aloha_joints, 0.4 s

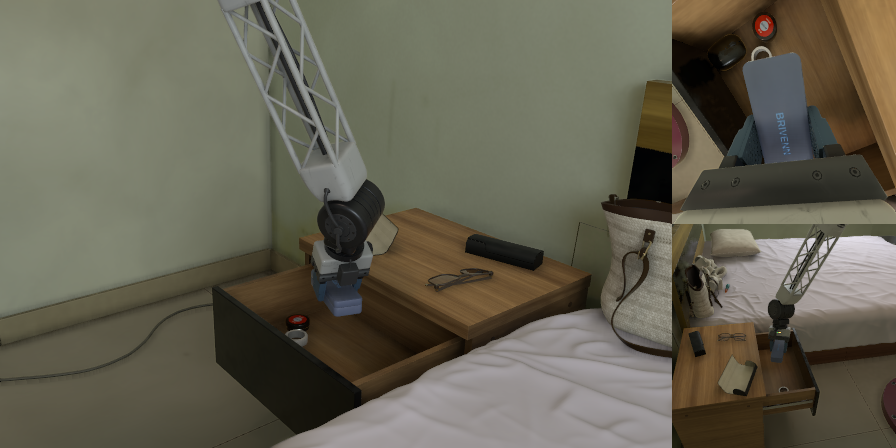R joints -11 44 37 75 46 33 -131, 866 237 172, -8 39 -92, 98 19 0, 53. Camera 699 -898 720, 14 93 -35, 99 -14 1
[-0.188, 0.762, 0.647, 1.309, 0.801, 0.580, -2.288, 0.57]

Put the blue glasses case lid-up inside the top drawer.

[-0.190, 0.793, 0.661, 1.279, 0.821, 0.566, -2.311, 0.46]
